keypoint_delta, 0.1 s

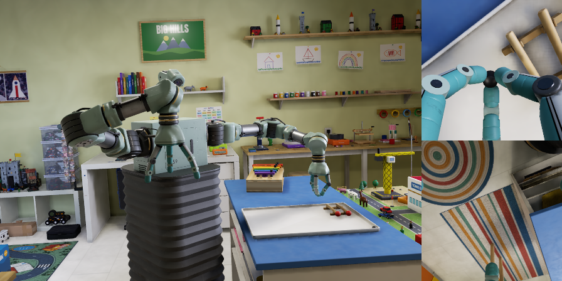R -128 227 1169, 0 100 0, 77 0 63, 142, tips 0 -82 147, 71 41 147, -71 41 147. L 486 473 1804, 1 100 0, 100 -1 -4, 11, tips 0 12 147, 13 -7 147, -11 -7 146. Base. Camera 557, -1 11 99, 100 5 0

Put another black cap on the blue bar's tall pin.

R500500500500500499500501499i500500500 L481490566488500502510499501t500493497i492506496m506503497 B500500500
